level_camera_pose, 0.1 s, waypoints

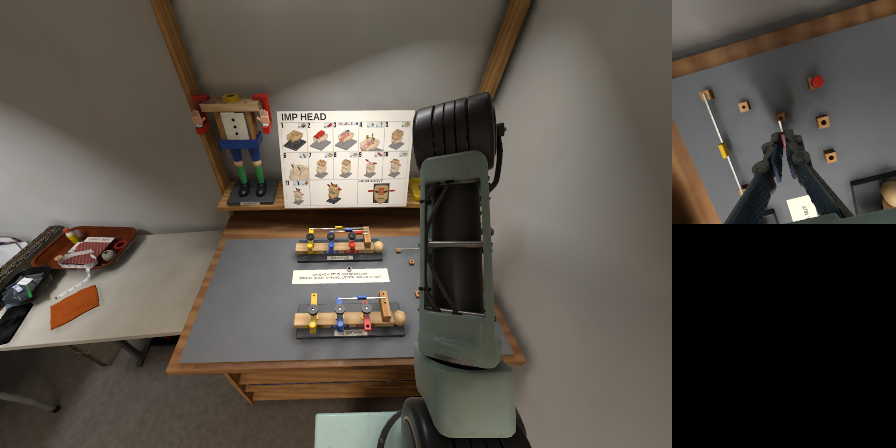R 329 654 510, -1 100 -1, 2 -1 -100, 7. Base. Camera 1588, 0 68 73, 100 0 0
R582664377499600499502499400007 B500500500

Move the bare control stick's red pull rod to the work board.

R582663377500600499503499400000
